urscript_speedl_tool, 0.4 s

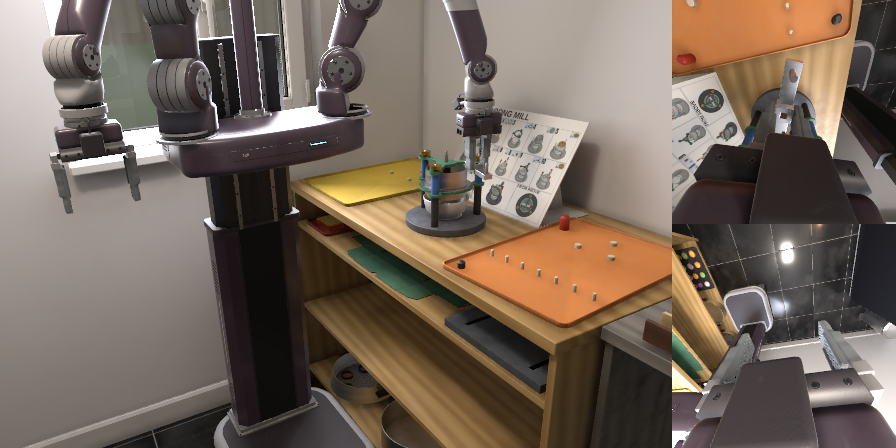R -400 273 870, 0 100 0, -88 0 -47, 94. L 324 365 1306, 1 100 0, -99 1 -17, 24. Base. Camera 572, -2 36 93, 100 5 0

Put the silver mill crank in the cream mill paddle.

speedl(in_tool([-0.001, 0.000, 0.000, 0.00, 0.00, 0.00]), a=5) # right
rq_move(0) # right
speedl(in_tool([-0.221, 0.013, -0.099, 0.01, 0.00, 0.24]), a=5) # left
rq_move(255) # left
set_base([0.000, 0.000, 0.000])
